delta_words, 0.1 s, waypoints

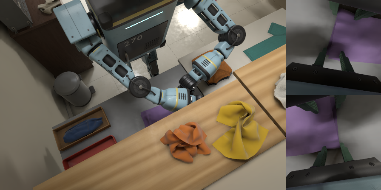R 201 1028 273, -12 99 -1, 93 11 36, 40. L 170 1029 374, -6 99 -9, -94 -9 -34, 39. Base. Camera 1045, -5 93 37, 100 6 0

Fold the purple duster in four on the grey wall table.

R left 1 near 1 tipaway 0 close 6 L right 0 tipaway 0 close 6 B500500500
